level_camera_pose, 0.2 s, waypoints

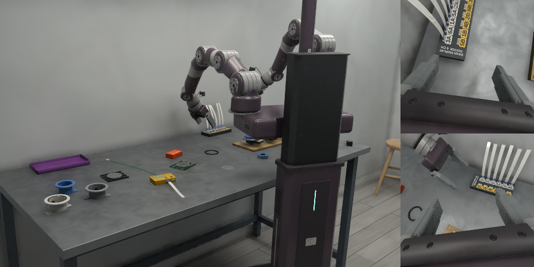R 216 385 2161, -76 61 24, 29 -1 96, 94. L 39 527 2183, 44 78 44, 71 -1 -71, 94. Base. Camera 615, 0 26 97, 100 -2 0
R554596790424561524529499596094 L510632796544578544571499429094 B500500500

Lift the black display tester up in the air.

R552596791423559526532501595094 L510634798544579543570499428094 B500501500
